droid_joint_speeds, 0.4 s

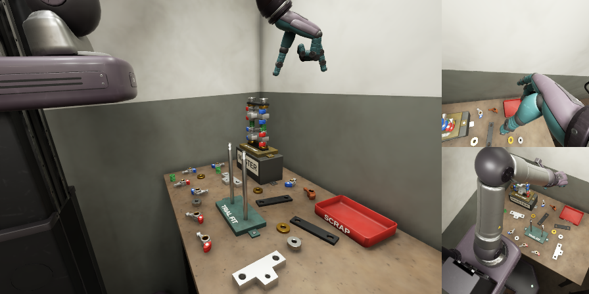R joints 6 24 -5 116 39 0 -13, 561 -66 393, 15 21 -97, 86 -51 2, 72, tips 15 -12 123, 15 105 124, 6 43 75, -10 40 66, -21 39 60. Torso joints 899. Base. Camera 165 -512 372, 33 89 -30, 93 -36 -6

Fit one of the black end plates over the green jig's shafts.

[-0.15, 0.37, 0.02, 0.07, -0.04, -0.53, 0.68, 0.25, 0.000, 0.000, 0.000, 0.000, 0.000, 0.000, 0.000, 0.000, 0.000, 0.000, 0.000, 0.000, 0.000, 0.000, 0.000, 0.000, 0.000, 0.000, 0.000]
